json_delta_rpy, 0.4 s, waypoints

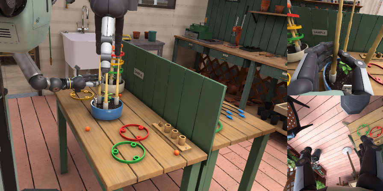R 385 -405 1238, 0 0 -100, 0 100 0, 126, tips 0 -75 145, 23 74 147, 0 74 147, -23 74 147. L 315 342 912, 91 41 -1, 41 -91 1, 9, tips 0 14 144, 23 -12 146, 0 -12 146, -23 -13 146. Base. Camera 404 -933 1363, 12 92 -38, 99 -10 10

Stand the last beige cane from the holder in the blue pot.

{"right": {"position": {"x": 0.1, "y": 0.0, "z": 0.0}, "rotation": {"roll": 0.0, "pitch": 0.1, "yaw": 0.0}}, "left": {"position": {"x": -0.3, "y": 0.5, "z": -9.9}, "grip": 0.00, "thumb": {"thumb_x": 0.0, "thumb_y": -11.1, "thumb_z": -4.2}, "index": {"index_x": 0.0, "index_y": 6.0, "index_z": -2.1}, "middle": {"middle_x": 0.0, "middle_y": 6.3, "middle_z": -2.4}, "ring": {"ring_x": 0.0, "ring_y": 6.0, "ring_z": -2.1}}, "base": {"forward": -0.1, "left": 0.1, "turn_left": 0.0}}
